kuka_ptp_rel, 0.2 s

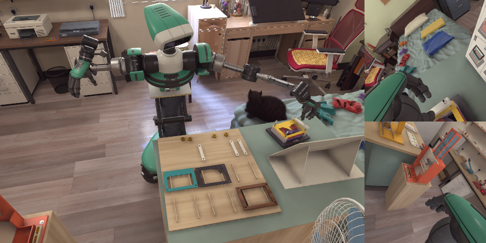R joints 135 102 -74 128 -100 116 -126, 327 -449 309, 0 0 -100, 76 -65 0, 96, tips 15 -12 123, 21 106 124, 4 106 125, -13 107 122, -28 104 102. L joints 84 60 -49 51 29 -98 78, 529 679 125, 0 1 -100, 18 -98 -1, 23, tips 15 -28 125, 24 -66 125, 6 -66 126, -10 -40 66, -21 -39 60. Torso joints 191. Base. Camera 1336 -154 925, -74 13 -66, 18 98 0

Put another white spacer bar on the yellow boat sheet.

L: PTP_REL {A1 1.36, A2 -1.03, A3 0.09, A4 -3.28, A5 -0.45, A6 1.39, A7 -1.47}
L: GRIP(11.2)
L: SET_thumb({thumb_x 0.0, thumb_y -2.0, thumb_z 0.0})
L: SET_index({index_x 0.0, index_y 2.0, index_z 0.0})
L: SET_middle({middle_x 0.0, middle_y 2.0, middle_z 0.0})
